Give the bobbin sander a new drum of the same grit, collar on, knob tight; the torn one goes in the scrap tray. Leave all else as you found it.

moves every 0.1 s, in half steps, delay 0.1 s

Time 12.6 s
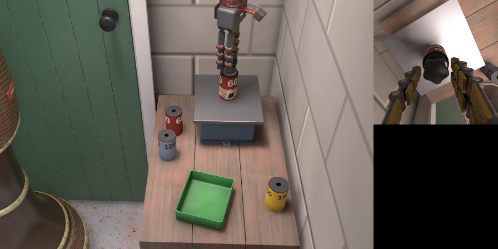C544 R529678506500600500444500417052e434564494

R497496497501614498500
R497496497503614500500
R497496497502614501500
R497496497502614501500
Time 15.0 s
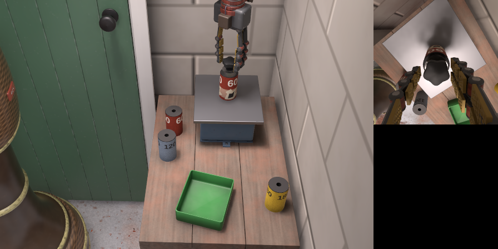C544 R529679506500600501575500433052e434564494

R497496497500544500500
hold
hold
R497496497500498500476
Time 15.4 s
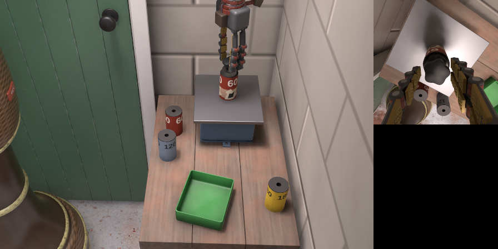C544 R529679506500600500552500414052e434564494

hold
hold
hold
hold
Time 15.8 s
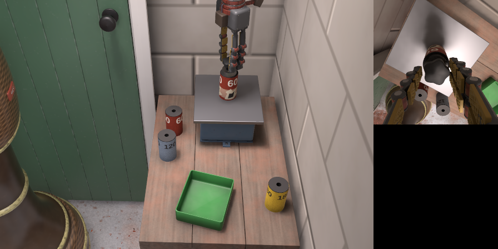C544 R529679506500600500552500415045e434564494

hold
hold
hold
hold
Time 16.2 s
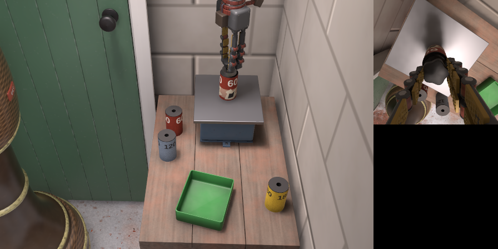C544 R530679506500600500552500415039e434564494

R496496499500472500500
R496496499500430500500
R494496500500398500500
R494496500498386499500
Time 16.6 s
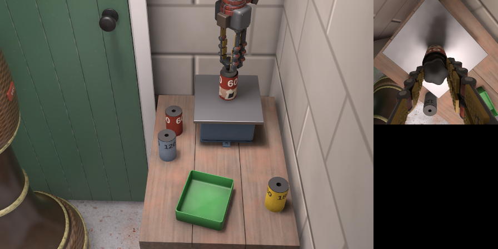C544 R530679506500600500576500435038e434564494

R494496500498384499500
R494496500498384499500
R494494500498384499500
R494494500498384499500
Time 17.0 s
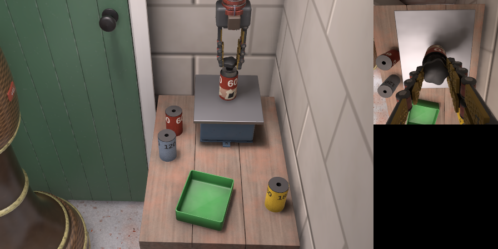C544 R530679505500600500600500509038e434564494

R494494500498384499500
R494494500498382499500
R494494500498382499500
R493494499498384499500
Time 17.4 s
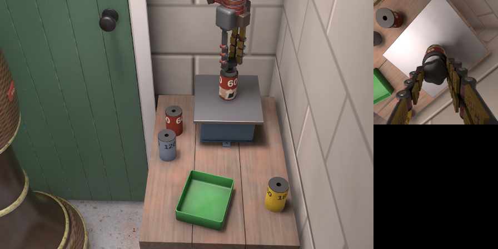C544 R530679506500600500562500579038e434564494

R493494499498384499500
R493494499497384500500
R493494499497384500500
R493494499497384500500
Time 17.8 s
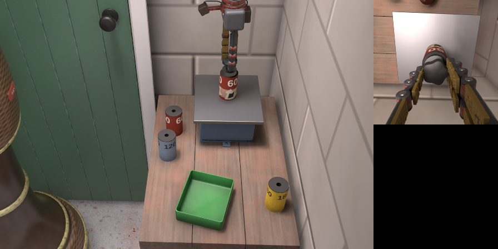C544 R530679506500600501486499599038e434563494

R493492499497384500500
R493492499497384500500
R493492499496384499500
R493492499497384497500
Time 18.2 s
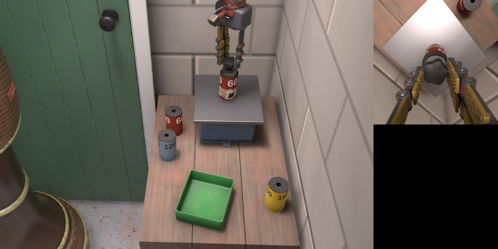C544 R530679506500600501419499559038e434564493

R494492498497384497500
R494492498497384497500
R494492498497382497500
R494492498498382499500
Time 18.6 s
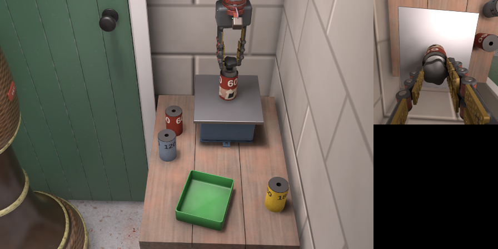C544 R530679506499600500402499482038e434564494

R494492498500384497500
R494492498500384497500
R496490499498384499500
R496490499498384499500
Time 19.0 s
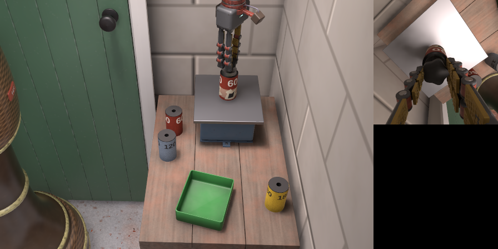C544 R530679506500600500446500416038e434564494

R496490499500412500500
R496490499500456500500
hold
hold
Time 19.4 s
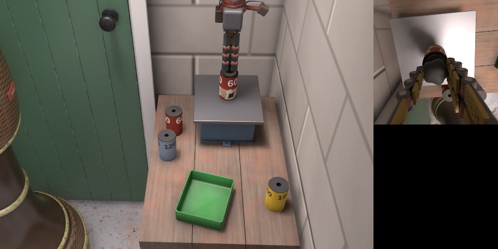C544 R530679506500600500492500400038e434564494

R496496499
hold
hold
hold
hold
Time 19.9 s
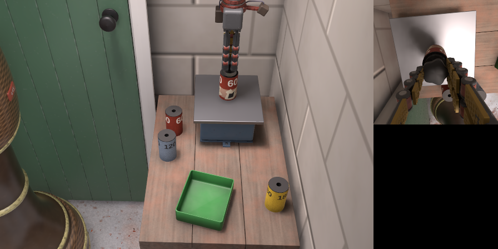C544 R530679506500600500492500400038e434564494

hold
hold
hold
R497496497500500500514
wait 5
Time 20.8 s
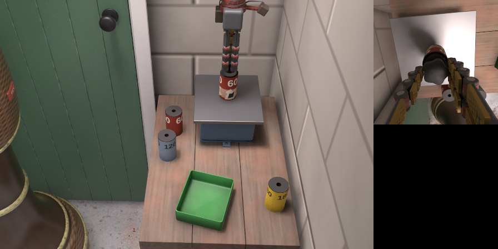C544 R530679506500600500492500400046e434564494

hold
R496494499501532498500
R496492499501574498500
R496492499501604498500
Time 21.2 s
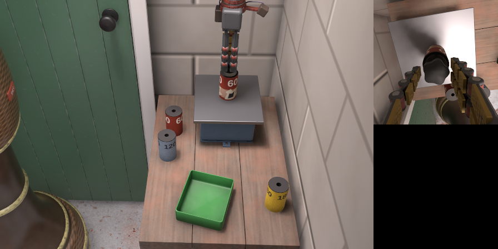C544 R530679506500600500477500403052e434564494

R497494497500614500500
R497496497500616500500
R497496497502614501500
R497496497503614500500
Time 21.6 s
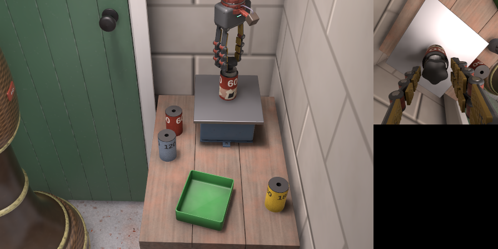C544 R529678506500600500415500448052e434564494

R497496497501614498500
R497496497500614500500
R496496499500614500500
R497496497501614498500
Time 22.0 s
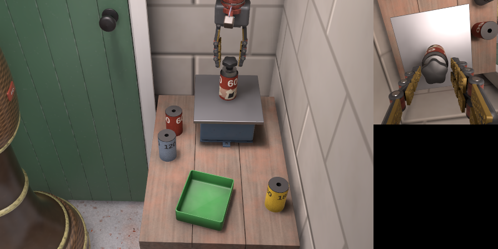C544 R529678506500600500403500525052e434564494

R497498497501614498500
R497496497503614500500
R497496497502614501500
R497496497502614501500
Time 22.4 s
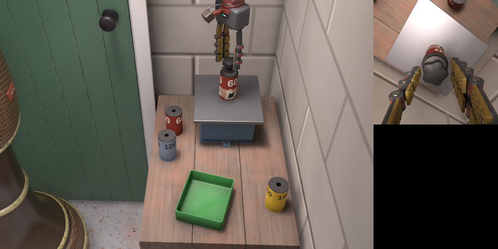C544 R529678506500600500451500587052e433563494

R497498497500616500500
R497498497501616498500
R496496499501614498500
R497496497503614500500
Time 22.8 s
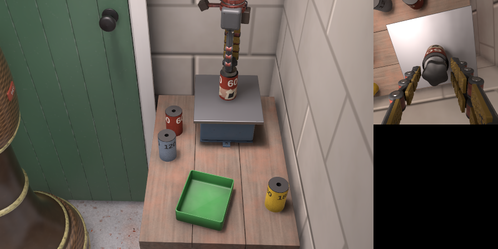C544 R530679506500600500530500595052e434564494

R497496497503614500500
R497496497503614500500
R497496497500614500500
R497496497500614500500
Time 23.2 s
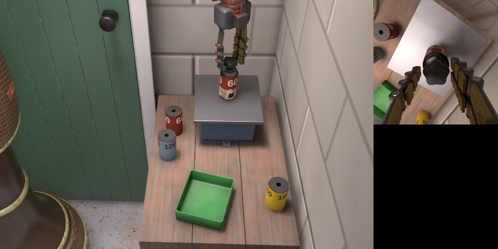C544 R529679506500600500590500545052e434564494

R496496499500614500500
R496496499503614500500
R497496497501614498500
R497498497501614498500
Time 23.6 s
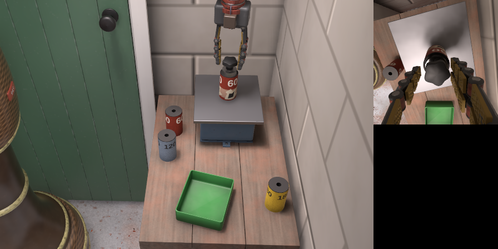C544 R529679506500600500594500466052e434564494

R497496497501614498500
R497496497503582500500
R497496497500540500500
hold
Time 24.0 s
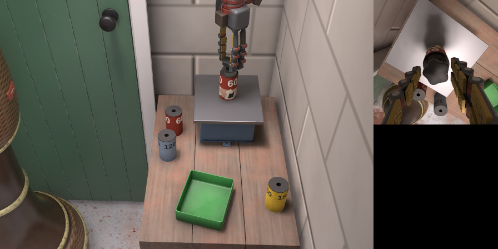C544 R529679506500600500553500415052e434564494

R497496500500500500500
hold
R497496497500498500476
hold
